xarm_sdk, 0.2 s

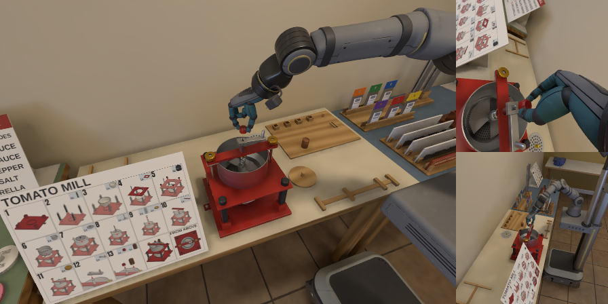R 402 491 1078, -1 -2 -100, 71 70 -2, 7, tips 13 24 104, 13 51 105, 5 37 53. Base. Camera -19 644 1409, 71 -18 -68, -30 -95 -6
arm.set_servo_cartesian([402.1, 491.0, 1078.1, -178.8, 0.2, 134.6])
arm.set_gripper_position(79)
arm.move_thumb(13.2, 23.8, 104.4)
arm.move_index(13.0, 51.0, 105.3)
arm.move_middle(5.3, 36.8, 53.3)
base.move(0.0, 0.0, 0.0)

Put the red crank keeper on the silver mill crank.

arm.set_servo_cartesian([399.8, 494.1, 1078.2, -178.9, 0.0, 134.8])
arm.set_gripper_position(0)
arm.move_thumb(14.2, 34.5, 101.8)
arm.move_index(15.1, 40.6, 102.1)
arm.move_middle(5.3, 36.8, 53.2)
base.move(0.0, -0.1, 0.0)
